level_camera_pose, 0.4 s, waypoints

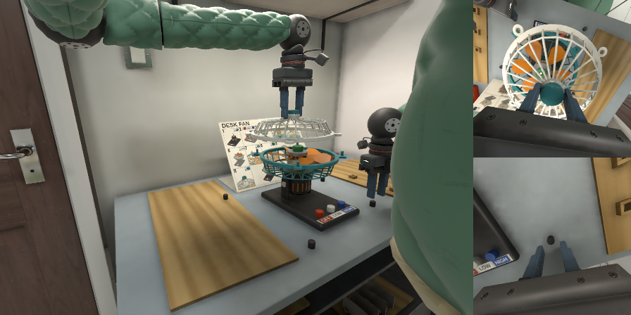R 412 293 621, 0 100 -1, 94 1 35, 32. L 158 49 657, 0 100 -1, -86 -1 -51, 44. Base. Camera 1139, -1 26 97, 100 3 0
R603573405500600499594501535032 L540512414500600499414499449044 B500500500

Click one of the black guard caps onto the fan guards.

R603573405499600499594501535032 L547521419500600500414500449031
